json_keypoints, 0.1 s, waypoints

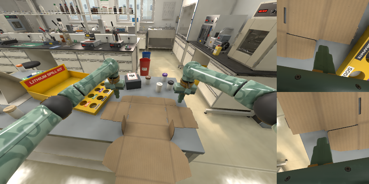R 635 -209 890, -2 0 -100, -1 100 0, 0. L 631 196 893, -1 -2 -100, 0 100 -2, 0. Base. Head 6 39. Camera 186 9 1304, 77 8 -63, 11 -99 0
{"right": {"points": [636.7, -209.4, 1010.0, 634.6, -219.1, 890.0, 634.4, -199.1, 890.0]}, "left": {"points": [631.7, 198.4, 1012.7, 630.6, 206.2, 892.5, 630.6, 186.2, 892.9]}, "base": [0.0, 0.0, 0.000], "head": [0.105, 0.680]}

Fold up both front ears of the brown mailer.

{"right": {"points": [641.8, -209.5, 987.9, 640.7, -219.0, 867.9, 640.8, -199.0, 868.0]}, "left": {"points": [637.5, 196.6, 991.1, 637.7, 206.4, 871.1, 637.6, 186.4, 871.1]}, "base": [0.1, 0.5, 0.000], "head": [0.103, 0.680]}
